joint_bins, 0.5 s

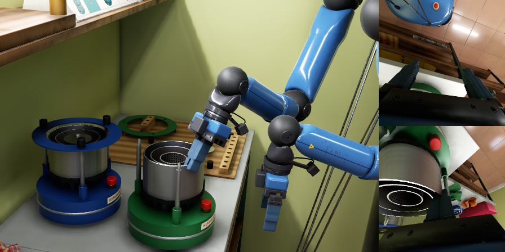R joints -50 27 93 -5 -91 9, 477 230 215, 37 31 -87, -64 77 0, 4. L joints 6 -25 135 0 -106 -6, 282 235 100, 6 0 -100, 0 100 0, 94. Torso joints 731. Base. Camera 429 1271 719, 5 -93 -36, -100 -8 5

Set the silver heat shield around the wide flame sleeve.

128 127 127 129 129 128 51 128 128 128 128 128 128 255 128 128 128 128
